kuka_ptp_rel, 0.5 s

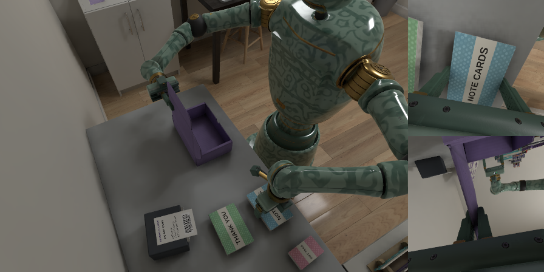R joints 90 33 -89 64 -21 71 59, 624 -58 160, -1 100 0, -100 -1 -1, 8. L joints 120 64 -118 103 -112 91 -78, 495 366 29, -1 -1 -100, -100 -4 1, 88. Torso joints 239. Base. Camera 781 512 799, -24 -52 -82, -89 46 -3

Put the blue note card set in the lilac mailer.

R: PTP_REL {A1 0.02, A2 0.08, A3 0.01, A4 0.13, A5 0.02, A6 -0.06, A7 0.03}
R: GRIP(0.0)
L: PTP_REL {A1 2.24, A2 0.15, A3 0.42, A4 0.35, A5 0.14, A6 2.85, A7 -1.17}
L: GRIP(83.6)
